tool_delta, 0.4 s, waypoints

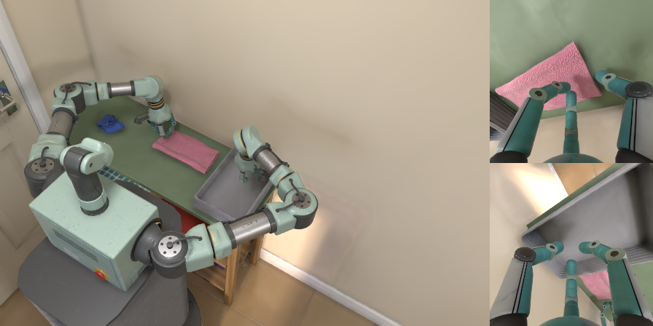R 104 1250 910, 10 98 17, -100 10 2, 28, tips 0 -22 147, 19 11 146, -19 11 146. L -224 1336 1154, 17 98 -9, -86 19 48, 31, tips 0 51 147, 9 -5 147, -8 -5 147. Base. Camera 1388, 6 79 61, 100 -7 0

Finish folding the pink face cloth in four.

R500500500500500500499t500499500i500500500m500500500 L497505532500500502499t500500500i500500500m500500500 B500500500
